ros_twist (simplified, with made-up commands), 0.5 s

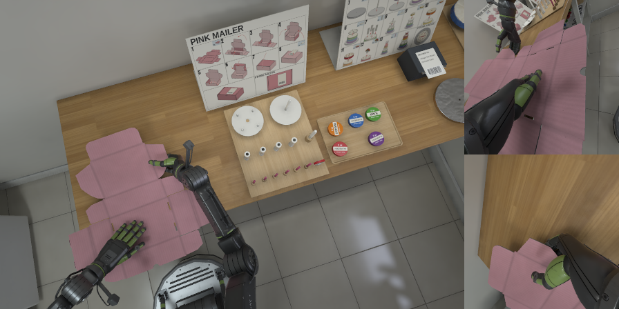R 672 -147 60, 46 86 -23, 32 -40 -86, 38, tips 15 21 125, 21 75 126, 4 73 126, -12 72 122, -28 74 109. L 409 59 -14, 2 -2 -100, -62 78 -3, 29, tips 56 -104 74, 26 -142 99, 5 -155 101, -17 -145 98, -39 -121 88. Base. Camera 381 -335 1050, 21 -8 -97, -35 -94 0

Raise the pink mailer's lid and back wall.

right_twist: {linear: {x: 0.000, y: 0.000, z: 0.000}, angular: {x: 0.00, y: 0.00, z: 0.00}}
right_gripper: {position: 0.036}
right_thumb: {thumb_x: 0.001, thumb_y: 0.009, thumb_z: 0.000}
right_index: {index_x: 0.000, index_y: -0.005, index_z: -0.002}
right_middle: {middle_x: 0.000, middle_y: 0.000, middle_z: 0.000}
right_ring: {ring_x: -0.002, ring_y: 0.001, ring_z: 0.000}
right_little: {little_x: 0.000, little_y: 0.000, little_z: 0.000}
left_twist: {linear: {x: 0.000, y: 0.001, z: -0.008}, angular: {x: 0.00, y: 0.00, z: 0.00}}
left_gripper: {position: 0.027}
left_thumb: {thumb_x: 0.000, thumb_y: 0.000, thumb_z: 0.000}
left_index: {index_x: 0.000, index_y: 0.000, index_z: 0.000}
left_middle: {middle_x: -0.003, middle_y: 0.004, middle_z: 0.003}
left_ring: {ring_x: 0.000, ring_y: 0.000, ring_z: 0.000}
left_little: {little_x: 0.000, little_y: 0.000, little_z: 0.000}
cmd_vel: {linear: {x: 0.000, y: 0.000}, angular: {z: 0.000}}
